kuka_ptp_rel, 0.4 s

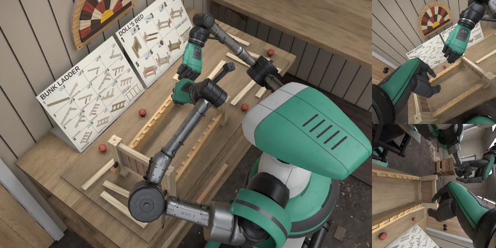R joints 73 38 -26 92 111 -103 -88, 484 -140 343, 40 41 -82, -68 73 3, 11, tips 15 29 124, 15 65 125, 6 43 74, -10 40 66, -22 39 59. L joints 110 26 -58 116 78 -101 82, 386 -33 413, 5 -24 -97, -99 14 -8, 13, tips 15 -27 125, 15 -67 125, 7 -44 74, -10 -40 66, -21 -39 60. Torso joints 250. Base. Camera 16 602 1320, 30 -49 -82, -86 -52 0

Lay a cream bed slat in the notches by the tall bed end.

R: PTP_REL {A1 0.26, A2 -0.34, A3 -0.30, A4 -0.05, A5 -0.24, A6 0.10, A7 0.24}
R: GRIP(11.2)
L: PTP_REL {A1 -0.19, A2 0.53, A3 0.28, A4 0.32, A5 0.18, A6 0.05, A7 -0.14}
SET_base({forward -0.9, left -68.5, turn_left -4.08})
